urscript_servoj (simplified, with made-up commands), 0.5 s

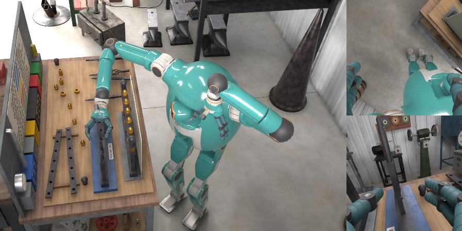R joints 6 87 -16 125 -114 -7 -74, 469 -258 1015, 76 64 -16, 62 -77 -12, 63, tips 0 -41 145, 12 39 147, -12 39 146. L joints 132 80 -65 112 -42 113 -15, 276 208 1275, 0 0 -100, 0 -100 0, 126, tips 0 75 145, 12 -74 147, -12 -74 147. Torso joints 472. Base. Camera 1212 689 2446, -55 -39 -73, -63 78 6
right: servoj([0.1072, 1.5271, -0.2868, 2.1777, -1.9971, -0.1160, -1.2891])
right: rq_move(128)
right: set_thumb([0.000, -0.041, 0.145])
right: set_index([0.012, 0.039, 0.147])
right: set_middle([-0.012, 0.039, 0.146])
left: servoj([2.3091, 1.3974, -1.1302, 1.9609, -0.7282, 1.9771, -0.2594])
left: rq_move(0)
left: set_thumb([0.000, 0.075, 0.145])
left: set_index([0.012, -0.074, 0.147])
left: set_middle([-0.012, -0.074, 0.147])
set_torso([0.472])
set_base([0.000, 0.000, 0.0000])

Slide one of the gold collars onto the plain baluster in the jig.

right: servoj([-0.2163, 1.3302, 0.1523, 2.1983, -1.8443, 0.1469, -1.1958])
right: rq_move(127)
right: set_index([0.012, 0.040, 0.147])
right: set_middle([-0.012, 0.040, 0.146])
set_base([0.000, 0.000, 0.0001])
